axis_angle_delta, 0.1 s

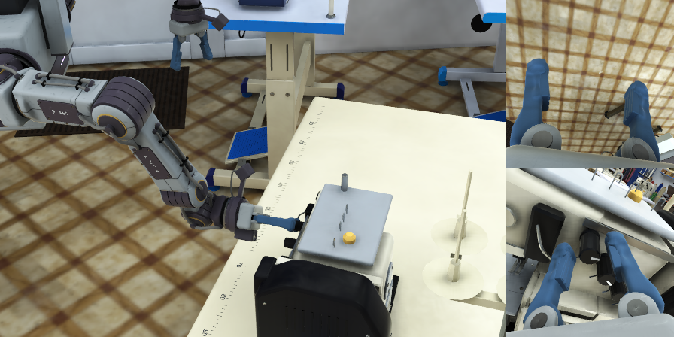R 552 -354 1012, 94 -35 0, -27 -72 65, 29. L 369 33 1164, -1 -11 -99, -77 -64 7, 72. Base. Camera 482 -1351 1855, 1 81 -58, 100 -3 -4

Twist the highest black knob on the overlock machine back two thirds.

right position: 0.0 0.0 0.1; rotation: 0.94 -0.34 0.00 24.0
left position: 0.0 0.0 0.0
